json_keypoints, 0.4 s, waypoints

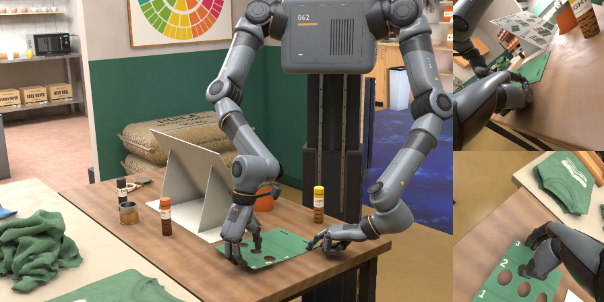R 563 -123 843, -35 22 -91, 77 -48 -41, 44, tips 17 17 124, 26 78 125, 6 78 124, -13 40 67. L 436 68 789, 1 -33 -94, -2 94 -33, 0, tips 35 -77 95, 30 -110 121, 6 -40 65, -13 -37 59. Base. Camera 1749 239 1459, -91 -32 -26, -32 95 -3
{"right": {"points": [604.3, -149.0, 952.1, 537.9, -107.4, 855.7, 587.8, -138.6, 829.4], "thumb": [16.8, 16.7, 123.7], "index": [26.3, 77.5, 124.9], "middle": [5.6, 77.9, 124.5], "ring": [-13.1, 40.3, 67.0]}, "left": {"points": [434.5, 107.9, 902.5, 435.4, 77.6, 786.0, 435.8, 58.8, 792.6], "thumb": [35.0, -77.1, 94.7], "index": [29.5, -110.1, 120.6], "middle": [5.6, -40.0, 64.9], "ring": [-13.0, -37.4, 59.3]}, "base": [0.0, 0.0, 0.000]}

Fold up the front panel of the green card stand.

{"right": {"points": [606.9, -146.6, 953.9, 543.2, -107.4, 856.9, 580.5, -130.9, 835.3], "thumb": [16.1, 16.8, 123.5], "index": [26.3, 77.3, 125.1], "middle": [5.6, 66.7, 121.7], "ring": [-12.9, 40.5, 66.3]}, "left": {"points": [435.7, 105.0, 888.5, 437.1, 83.3, 770.1, 437.9, 64.0, 775.3], "thumb": [35.1, -77.4, 94.3], "index": [26.6, -82.2, 126.4], "middle": [5.6, -39.9, 65.6], "ring": [-12.8, -37.4, 59.2]}, "base": [-0.1, 0.0, 0.001]}
